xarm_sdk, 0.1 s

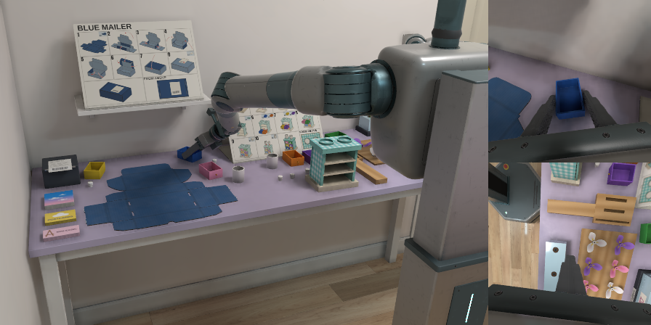R 569 -325 218, 0 0 -100, 100 -2 0, 0. L 896 423 27, 63 43 -64, 57 -82 0, 63. Base. Camera -877 820 762, 87 -30 -39, -33 -95 1
right.set_servo_cartesian([569.4, -324.7, 218.5, 179.9, -0.1, 89.0])
right.set_gripper_position(0)
left.set_servo_cartesian([896.5, 422.7, 27.0, 180.0, -49.9, 34.6])
left.set_gripper_position(421)
base.move(0.0, 0.0, 0.0)

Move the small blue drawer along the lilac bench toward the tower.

left.set_servo_cartesian([903.6, 427.7, 20.7, 180.0, -50.0, 34.6])
